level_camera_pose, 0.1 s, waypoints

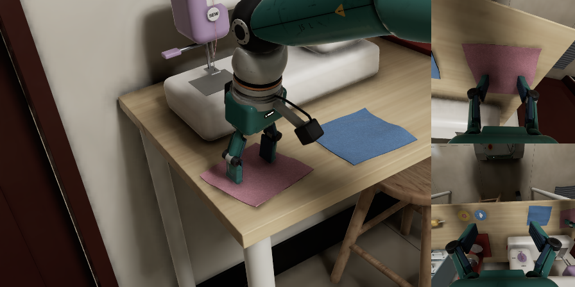R 388 226 682, 0 100 0, -88 0 -47, 96. L -5 446 623, -13 98 16, -76 0 -64, 56. Camera 1214, -7 54 84, 99 13 0
R597556420500600500412500453096 L499611406487598516424500436056

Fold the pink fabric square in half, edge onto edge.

L499613406486598516424500435056
